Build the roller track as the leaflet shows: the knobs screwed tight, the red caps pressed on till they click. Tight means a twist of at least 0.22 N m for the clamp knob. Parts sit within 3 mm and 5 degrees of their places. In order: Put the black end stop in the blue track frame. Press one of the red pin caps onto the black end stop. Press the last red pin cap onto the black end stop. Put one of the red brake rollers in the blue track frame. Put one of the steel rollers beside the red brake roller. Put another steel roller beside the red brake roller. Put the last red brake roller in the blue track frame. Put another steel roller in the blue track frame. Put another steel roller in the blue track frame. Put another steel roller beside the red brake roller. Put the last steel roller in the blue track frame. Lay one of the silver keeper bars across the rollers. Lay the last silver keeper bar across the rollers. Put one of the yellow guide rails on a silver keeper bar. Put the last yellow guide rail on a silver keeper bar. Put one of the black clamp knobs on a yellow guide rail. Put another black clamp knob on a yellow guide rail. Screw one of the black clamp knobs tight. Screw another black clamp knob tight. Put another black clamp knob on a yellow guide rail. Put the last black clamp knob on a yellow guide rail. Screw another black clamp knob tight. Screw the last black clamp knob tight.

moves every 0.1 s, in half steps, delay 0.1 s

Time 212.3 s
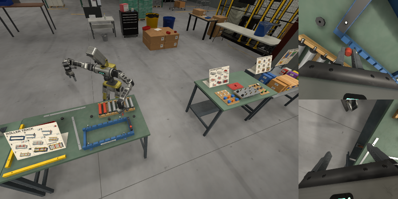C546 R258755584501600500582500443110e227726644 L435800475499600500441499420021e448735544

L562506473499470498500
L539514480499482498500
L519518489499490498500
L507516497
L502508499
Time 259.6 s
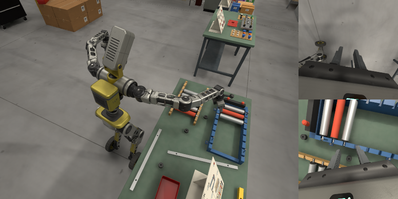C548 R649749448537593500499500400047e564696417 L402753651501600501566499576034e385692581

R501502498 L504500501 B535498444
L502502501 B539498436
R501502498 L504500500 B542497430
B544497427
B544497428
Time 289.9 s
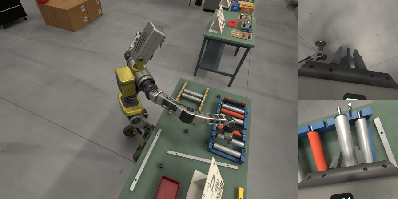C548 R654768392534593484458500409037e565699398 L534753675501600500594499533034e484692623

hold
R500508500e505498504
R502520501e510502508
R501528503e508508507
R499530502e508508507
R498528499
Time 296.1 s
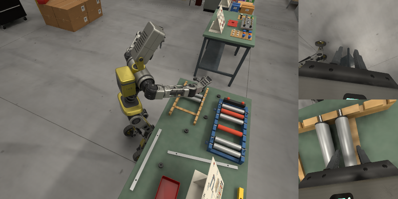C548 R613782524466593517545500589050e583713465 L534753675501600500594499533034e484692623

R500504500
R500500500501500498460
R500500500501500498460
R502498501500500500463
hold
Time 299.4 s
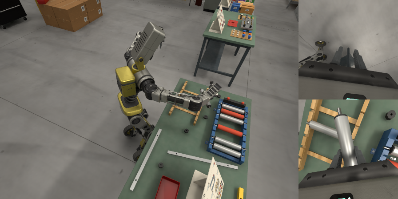C548 R630760485500593538600500502037e578696417 L534753675501600500594499533034e484693622

R530496428500554500500
R529496430500554500500
R529494430500552500500
R529494430500552500500
R528496427500554500500
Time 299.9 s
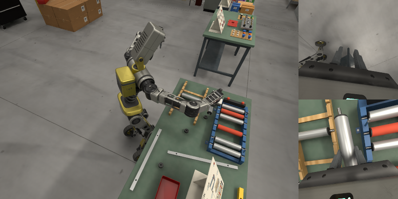C548 R638759466518593533588500452037e571695405 L534753675501600500594499533034e484693623

R528496427500554500500
R528496427500554500500e486492482
R528496427500554500500
R528494427500552500500
R526496427500552500500
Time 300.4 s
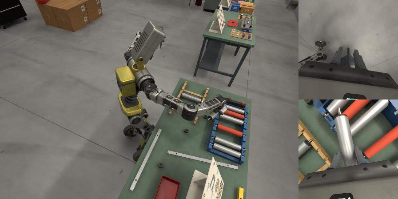C548 R646759445532593520552500415037e567695400 L534753675501600500594499533034e484692623

R526494427498554499500
R526494427498554499500
R526492427500554500500
R525492426500554500500
R525492426500552500500
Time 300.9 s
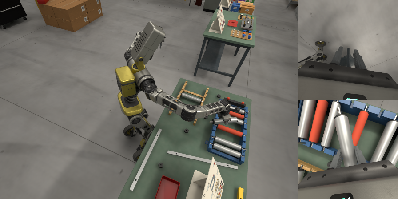C548 R654757424537593501502500400037e567695399 L534753675501600500594499533034e484692623

R524492428498552499500
R521498435498548499500e514494518
R518506443498542499500e515496521
R514520458501530498500
R508534475500518500500
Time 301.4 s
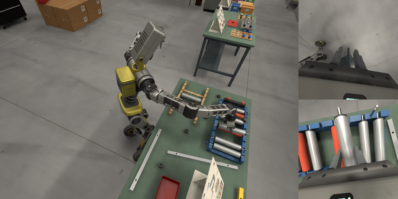C548 R660759408535593486462500408037e570695404 L534753675501600500594499533034e484692623

R502536488
R501530498
R498520499
R500508500
R498502499500502500500
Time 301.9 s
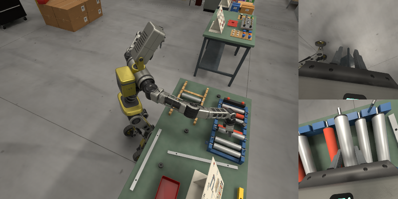C548 R660767406534593484458500409037e572698406 L534753675501600500594499533034e484692623

R499498502
hold
hold
R500508500
R500520500
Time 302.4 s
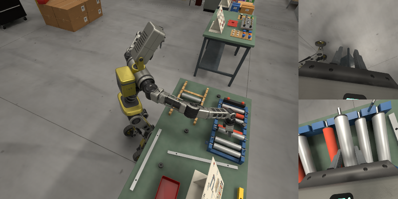C548 R660768406534593484458500409037e572698406 L534753675501600500594499533034e484692623

R500530500500498500500
R502532501
R502530501
R500526500
R498520499
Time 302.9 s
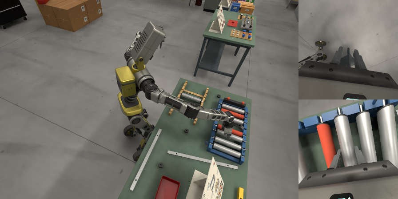C548 R660777406533593484458500409037e574702408 L534753675501600500594499533034e484692623

R500514500
hold
R500500500
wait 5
R500500500
hold
hold
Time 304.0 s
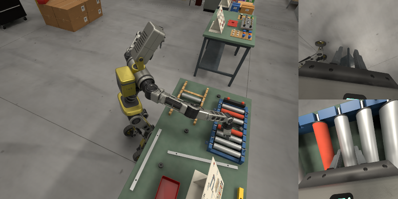C548 R660779406534593484458500409037e574703409 L534753675501600500594499533034e484692623

R497502501502500501515
R497502501502500501510
hold
R500500500
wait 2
R500486500 L509500478502510501516
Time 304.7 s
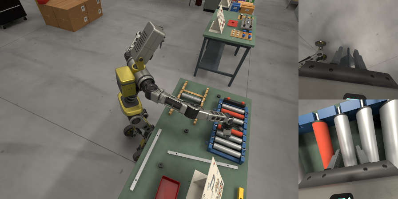C548 R660779406534593485458501409047e574704409 L534753675501600500594499533034e484692623

R500470500 L521502452504520501500
R500456500 L531502431504528501500
R500450500 L537504416504536501500
R501454498 L541504406506540500500
R500464500 L542504403506540500500e494484498
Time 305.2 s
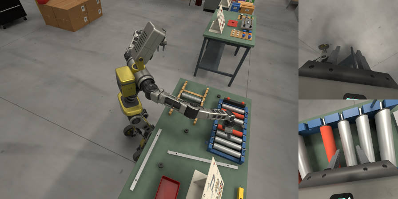C548 R660770406534593485458501409047e573700407 L541753661500600503599500512050e478690623

R500480500 L542504403506542500500
L545506402504542500500
L547506402505542498500
L545504402505542498500
L545504402505540498500e534488490
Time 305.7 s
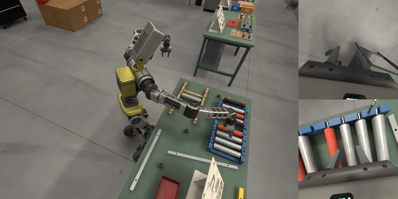C548 R660765406534593485458501409047e572698406 L554755631504599510595500468050e482686622

L545504402505540498500e540482486
L545504402506542496500
L545504402504542495500
L545506402504540495500
L545504402504540495500
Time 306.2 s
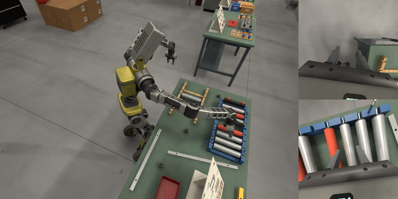C548 R660765406534593485458500409047e572698406 L567756603512598513575500434050e496683617

L546504400504542495500e560492468
L546504400504542495500e559490463
L546506400502542494500
L546504400502540494500
L546502400502540494500
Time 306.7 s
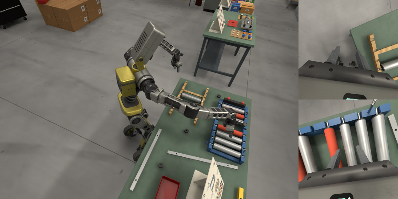C548 R660765406534593485458500409047e572698406 L579757575521597510543500410050e512682606

L546504400501542492500
L546504400501542492500
L546504400500540494500e550506444
L546504398500540494500
L544504397499542491500
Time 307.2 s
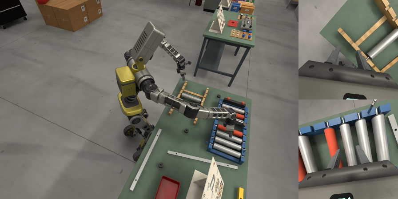C548 R660765406534593485458500409047e572698406 L592758547529596502505500400050e527685591

L544504399498542493500
L544504399498540493500
L540506402498538493500
L537508411498536493500
L529512432498528495500
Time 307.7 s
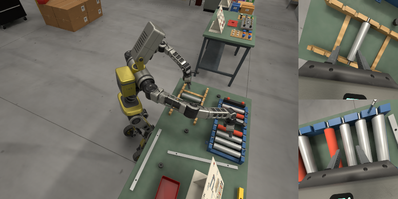C548 R660765406534593485458500409047e572698406 L604760519533594489467500406050e537693573

L520514454497518497500
L511514477499510497500
L505512493
hold
hold
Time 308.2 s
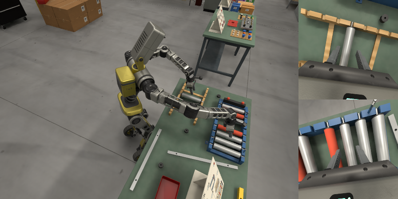C548 R660765406534593485458501409047e572698406 L608763510533593484455500411050e539697568

L500500500
hold
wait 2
L500520500
L500542500
L501556498498500499500
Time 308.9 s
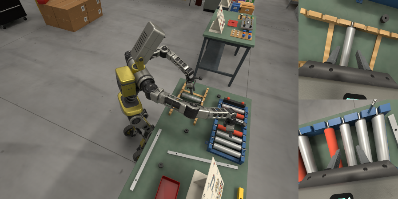C548 R660765406534593485458501409047e572698406 L608767510533593484455500411050e539699568

L501560498
L500558500
L498548499
L500536500
L500522500
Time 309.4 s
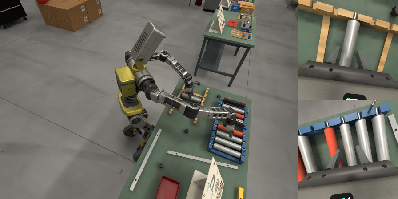C548 R660765406534593485458501409047e572698406 L608781510534593483455500411050e540707566

L500510500
hold
L500500500
L500500500500500500460
L500500500500500500460
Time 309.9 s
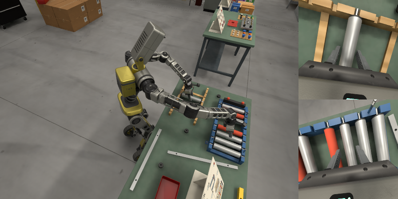C548 R660765406534593485458501409047e572698406 L608783510534593483455500411048e540708565

L500500500500500500460
L500500500500500500490
L500500500500500500490
L500500500500500500490
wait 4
R500478500 L500484500
R500452500 L500466500
R498430499 L500446500
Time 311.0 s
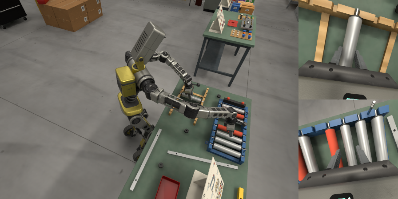C548 R660760406534593485459501409047e571696405 L608780510534593483455500411037e540706566

R498416499e493464497 L498438499
R500408500e498474499 L500444500e500462504
R499404502e499468504 L500458500
R499406497e498460510 L500476500
R500402500
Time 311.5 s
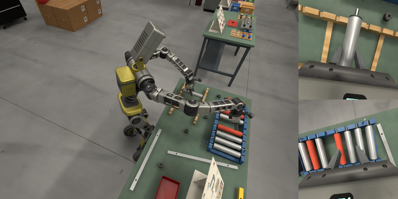C548 R660735406534593485459501409047e570687405 L608768510534593483455500411037e539699568

R500406500
R500412500
R500426500
R500444500
R499472502
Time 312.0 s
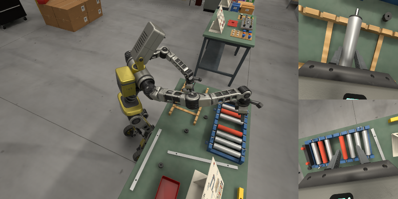C548 R660713406534593485459501409047e571679411 L608768510534593483455500411037e539699568

R500492500
hold
L500498500
hold
B500500497
B499500491
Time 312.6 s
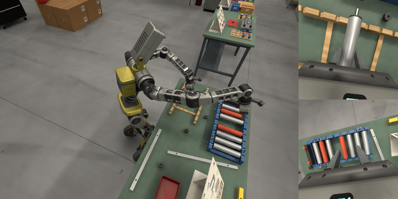C548 R660712406534593485458500409047e571679411 L608768509534593483455500411037e540699568

B499500484
B500500478
R498500499 L501498498 B500500472
B499500466
R497500497 B499500459
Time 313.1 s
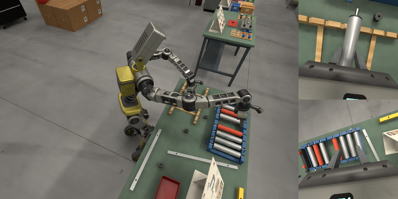C548 R652712391532593482451500413047e565679405 L609768499532593480448500415037e544699563

B499500454
B499500449
B499500444
R499498497 L498496499 B499500439
B498500435
